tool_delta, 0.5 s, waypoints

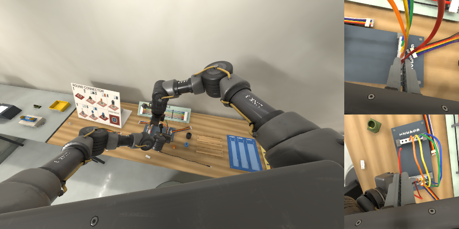R -107 629 391, -21 98 4, 19 0 98, 2. L -44 779 394, 18 75 64, 96 0 -27, 5. Base. Camera 830, 0 80 60, 100 0 0

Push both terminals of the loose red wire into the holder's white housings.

R500502500500500500498 L498499501500497501495 B500500500
